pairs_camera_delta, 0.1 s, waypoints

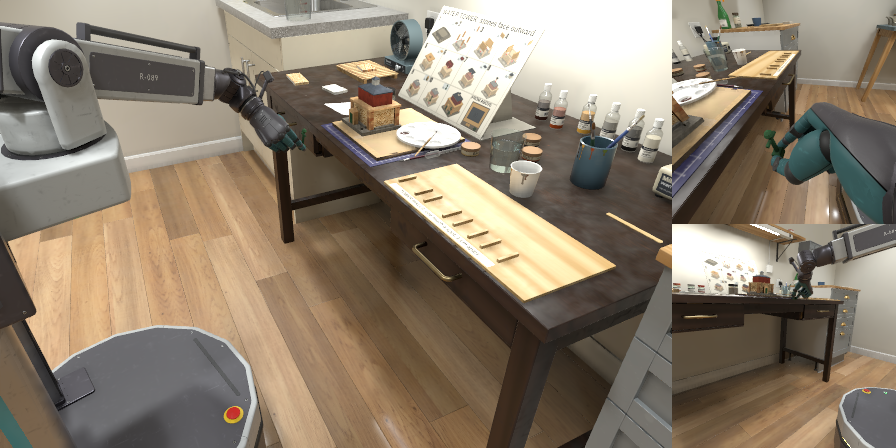R -94 -203 1237, 61 49 63, 38 51 -77, 0, tips 15 34 122, 17 60 122, 7 33 71, -8 29 64, -17 31 57. Base. Camera 1267, -2 -84 -54

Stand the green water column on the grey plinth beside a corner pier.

position x=+0 y=-19 z=-13 rotation rx=-0.5 ry=-0.2 rz=+0.4 thumb thumb_x=+1 thumb_y=+6 thumb_z=-2 index index_x=+0 index_y=-3 index_z=-1 middle middle_x=+0 middle_y=+0 middle_z=+5 ring ring_x=-1 ring_y=+0 ring_z=+3 little little_x=+1 little_y=+0 little_z=+5 | base forward=+0 left=+0 turn_left=+0.0
